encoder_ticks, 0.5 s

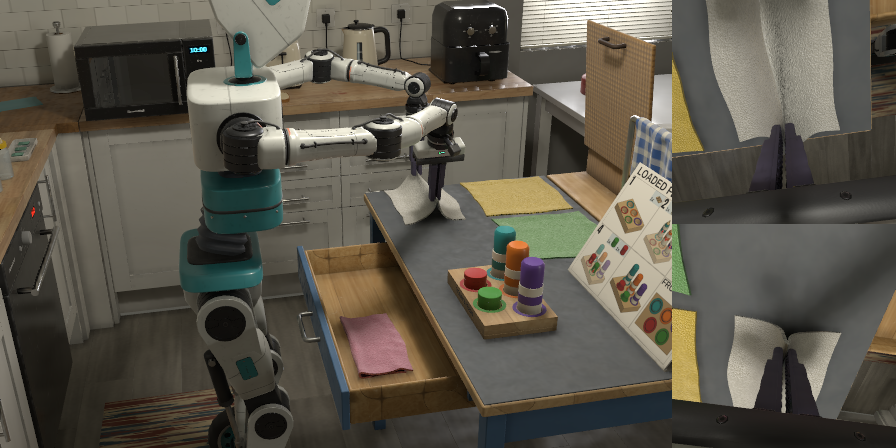R joints 87 -4 -91 47 -84 77 -41, 562 77 934, 1 22 -98, -100 -2 -1, 5. L joints 92 39 -99 73 94 -83 -55, 562 274 933, 0 0 -100, -100 -2 0, 5. Torso joints 396. Base. Camera 3 -1851 1776, 13 90 -42, 99 -16 -3
3035,2003,1009,2584,1093,2926,1580,5,3095,2493,922,2880,3114,1101,1418,5,396,0,0,2048

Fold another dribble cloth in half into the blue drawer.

3077,2006,1028,2592,1111,2966,1589,6,3132,2497,944,2886,3128,1047,1420,6,396,0,0,2048
